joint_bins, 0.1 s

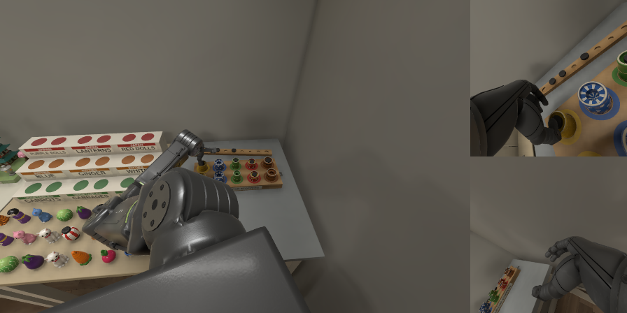R joints -4 50 -47 137 15 -18 111, 308 -3 148, -8 99 -14, 97 4 -25, 55, tips 12 6 104, 20 73 106, 6 73 105, -9 34 55, -18 32 50. L joints -46 26 63 110 31 -69 38, 144 652 68, 1 -1 -100, -29 -96 1, 16, tips 14 -19 91, 14 -60 92, 6 -37 62, -8 -34 53, -18 -33 48. Torso joints 752. Base. Head 69 44. Camera 80 78 626, 26 67 -69, 93 -36 0

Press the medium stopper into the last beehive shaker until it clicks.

128 128 128 128 128 128 128 173 128 128 128 128 128 128 128 128 128 128 128 128 128 128 128 130 127 125 125 126 131 128 51 128 128 128 128 128 128 128 128 128 128 128 128 128 128 129 128 128 128 128 128 128
